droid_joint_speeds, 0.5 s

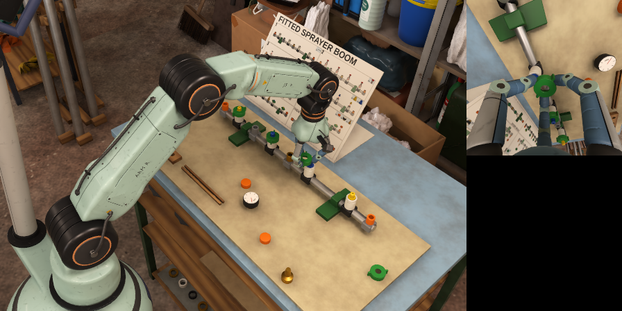R joints 8 35 74 1 64 -139, 575 -76 128, -1 1 -100, -66 75 1, 32, tips 0 -22 146, 21 13 146, -22 13 146. Torso joints 280. Base. Camera -195 -682 1104, 46 54 -71, 76 -65 0

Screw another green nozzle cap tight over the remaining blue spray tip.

[-0.01, 0.11, -0.19, -0.01, 0.08, -0.59, 0.88, 0.000, 0.000, 0.000, 0.000, 0.000, 0.000, 0.000, 0.000, 0.000, 0.000, 0.000, 0.000, 0.000]
